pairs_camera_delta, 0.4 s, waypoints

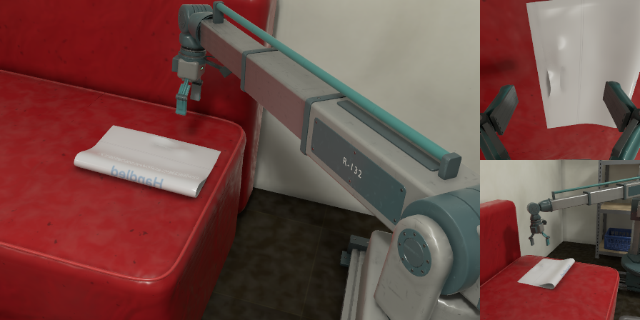R -133 -137 1484, -12 87 47, -26 43 -87, 96. Camera 1302, 9 -81 -58

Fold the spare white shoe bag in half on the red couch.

position x=+52 y=-11 z=-44 rotation rx=+6.9 ry=+1.6 rz=-1.2
